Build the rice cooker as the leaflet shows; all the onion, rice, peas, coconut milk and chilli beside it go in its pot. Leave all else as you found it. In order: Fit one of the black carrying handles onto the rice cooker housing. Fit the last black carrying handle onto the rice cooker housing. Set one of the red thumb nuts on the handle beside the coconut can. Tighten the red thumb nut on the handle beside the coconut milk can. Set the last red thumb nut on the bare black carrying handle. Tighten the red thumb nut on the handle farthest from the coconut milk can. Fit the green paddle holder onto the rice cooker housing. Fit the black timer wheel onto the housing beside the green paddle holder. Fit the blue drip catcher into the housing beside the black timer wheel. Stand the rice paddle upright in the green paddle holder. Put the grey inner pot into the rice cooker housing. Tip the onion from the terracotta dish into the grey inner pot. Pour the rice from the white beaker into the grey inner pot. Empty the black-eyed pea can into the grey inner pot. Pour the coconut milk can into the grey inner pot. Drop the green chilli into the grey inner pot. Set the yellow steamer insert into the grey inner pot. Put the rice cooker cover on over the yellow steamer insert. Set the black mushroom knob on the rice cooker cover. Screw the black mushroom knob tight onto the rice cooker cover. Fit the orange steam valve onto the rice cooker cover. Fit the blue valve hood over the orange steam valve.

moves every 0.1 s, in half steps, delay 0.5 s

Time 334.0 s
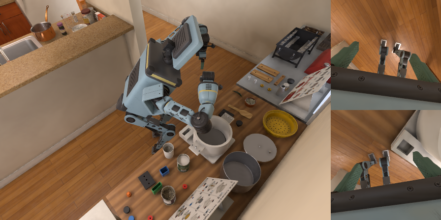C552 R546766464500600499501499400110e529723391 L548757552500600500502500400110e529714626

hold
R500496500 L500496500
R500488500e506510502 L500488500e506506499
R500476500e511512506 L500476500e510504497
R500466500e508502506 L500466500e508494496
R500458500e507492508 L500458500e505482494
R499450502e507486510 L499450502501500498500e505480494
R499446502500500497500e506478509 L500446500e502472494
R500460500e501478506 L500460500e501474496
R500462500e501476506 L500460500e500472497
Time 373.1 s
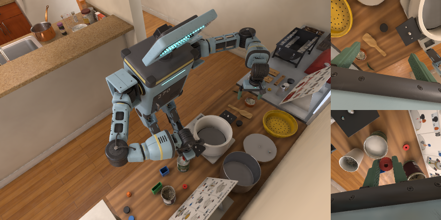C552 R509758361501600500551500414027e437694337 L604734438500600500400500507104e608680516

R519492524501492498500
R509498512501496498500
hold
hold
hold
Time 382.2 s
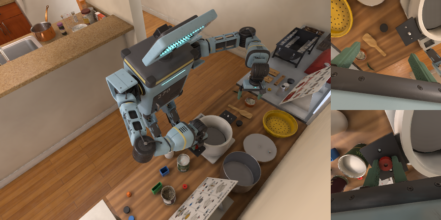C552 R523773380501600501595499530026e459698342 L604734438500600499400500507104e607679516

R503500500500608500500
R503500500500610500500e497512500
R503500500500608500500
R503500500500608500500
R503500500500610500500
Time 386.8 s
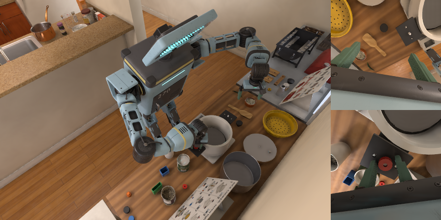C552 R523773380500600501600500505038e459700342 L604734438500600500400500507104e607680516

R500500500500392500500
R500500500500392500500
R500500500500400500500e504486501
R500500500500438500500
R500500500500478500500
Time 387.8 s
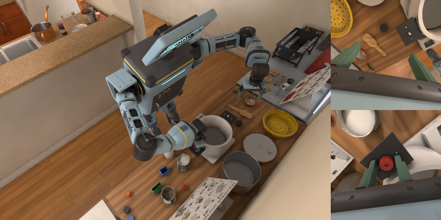C552 R524773380501600500473500596038e460693342 L604734438500600500400500507104e607679516

R500500497500508500500
R500500497500546500500
R500500497500586500500
R501500498500604500500
R501500498500610500500e498508499
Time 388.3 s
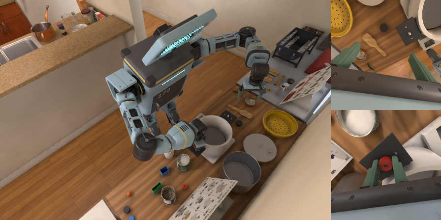C552 R523773380501600500473500596027e460693342 L604734438500600500400500507104e607679516

R501500498500608500500
R501500498500610500500
R501500498500610500500
R501500498500608500500e497508500
R501500498500608500500
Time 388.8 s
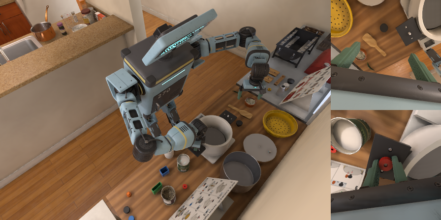C552 R523773380501600501543499590027e460696342 L604734438500600500400500507104e607679516

R501500498500608500500
R501500498500608500500
R501500498500608500500e497510500
R503500500500608500500
R503500500500608500500
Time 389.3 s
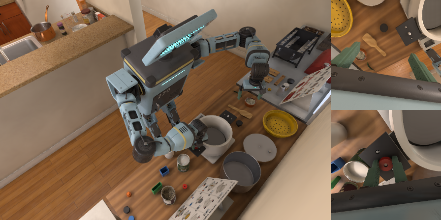C552 R523773380500600501598499521027e459698342 L604734438500600499400500507104e607679516

R503500500500608500500
R503500500500608500500e499512502
R503500500500608500500
R503500500500608500500
R503500500500610500500
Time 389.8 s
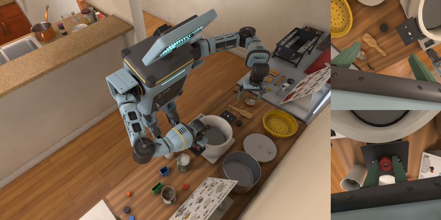C552 R523773380501600501570500429027e458702342 L604734438500600500400500507104e607679516

R503500500500608500500e498514503
R503500500500608500500
R503500500500608500500
R503500500500608500500e499516504
R503500500500606500500
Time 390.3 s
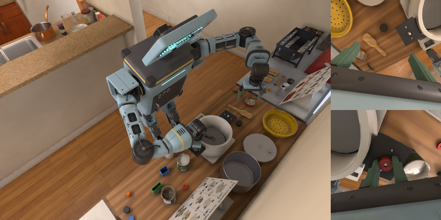C552 R523773380501600501477501403027e456706342 L604734438500600500400500507104e607680516

R503500500500608500500
R503500500500608500500
R503500500500608500500e501516506
R503500500500602500511
R503500500500564500500
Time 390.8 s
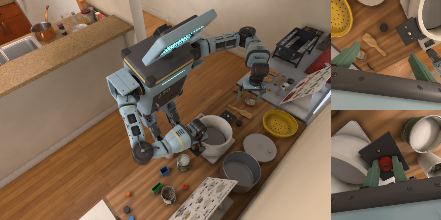C552 R523773380502600501405502468027e455711343 L604734438500600500400500507104e607679516

R503500500500522500500
hold
hold
hold
R499500502500454500500
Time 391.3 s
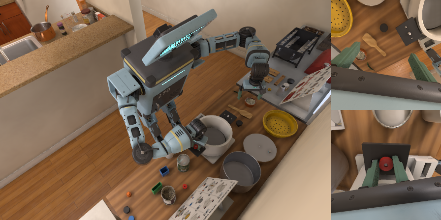C552 R523773380501600500420501560038e454717345 L604734438500600500400500507104e607679516

R500500500500410500500
R500500500500394500500e505474494
R500500500500392500500
R498500499500392500500
R498500499499392502500
R500500500499392502500e506478495
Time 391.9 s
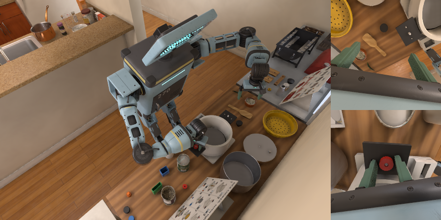C552 R524773380502600500406501533038e455716344 L604734438500600500400500507104e607679516

R502500501500392500500
R500500500502392501500
R500500500500392500500e505480496
R500500500500392500500
R500500500500392500500
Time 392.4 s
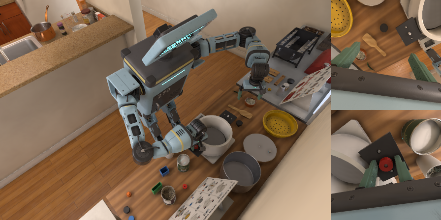C552 R523773380501600500421501438038e456710343 L604734438500600500400500507104e607679516

R500500500500392500500
R501500498500392500500e506480499
R500500500500392500500
R500500500500390500500
R498500499500392500500
